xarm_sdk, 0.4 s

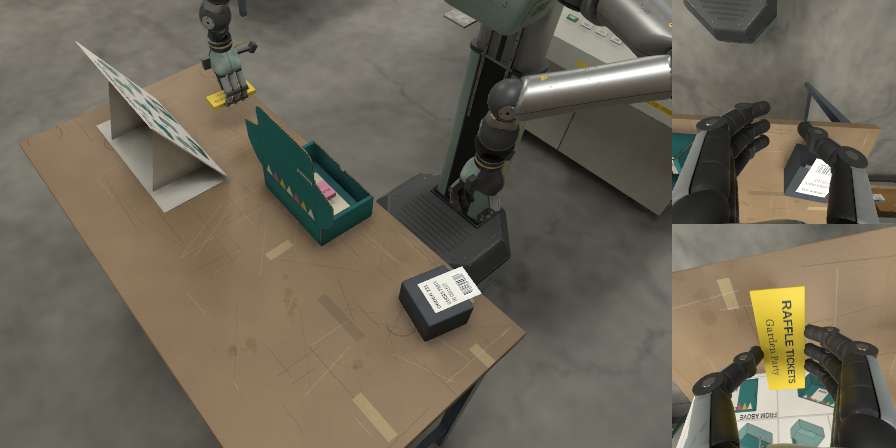R 620 -376 120, 0 -1 -100, 7 100 -1, 45, tips 0 -32 145, 23 30 146, 0 30 146, -23 30 146. L 417 333 132, 0 0 -100, 0 100 0, 31, tips 0 25 145, 23 -24 146, 0 -24 146, -23 -24 146. Base. Camera 1143 722 1053, -39 -47 -79, -78 63 1
right.set_servo_cartesian([620.3, -376.4, 119.8, -179.3, -0.1, 175.8])
right.set_gripper_position(301)
right.move_thumb(0.0, -32.3, 144.5)
right.move_index(23.0, 30.0, 146.2)
right.move_middle(0.0, 30.1, 146.2)
right.move_ring(-23.0, 30.1, 146.4)
left.set_servo_cartesian([416.6, 333.2, 131.9, 179.9, -0.2, 179.8])
left.set_gripper_position(211)
left.move_thumb(0.0, 25.2, 145.1)
left.move_index(23.0, -24.3, 146.4)
left.move_middle(0.0, -23.8, 146.4)
left.move_ring(-23.0, -24.3, 146.4)
base.move(0.0, 0.0, 0.0)

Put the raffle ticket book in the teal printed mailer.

right.set_servo_cartesian([598.9, -279.9, 121.3, -179.4, -0.4, 177.1])
right.set_gripper_position(203)
right.move_thumb(0.0, -15.9, 140.4)
right.move_index(23.0, 20.0, 144.4)
right.move_middle(0.0, 20.1, 144.3)
right.move_ring(-23.0, 19.2, 144.3)
left.set_servo_cartesian([417.1, 333.5, 131.4, 179.9, -0.2, 179.8])
left.set_gripper_position(214)
left.move_thumb(0.0, 25.2, 145.0)
left.move_index(23.0, -24.5, 146.4)
left.move_middle(0.0, -24.7, 147.1)
left.move_ring(-23.0, -23.9, 146.3)
base.move(-0.2, 0.1, 0.0)
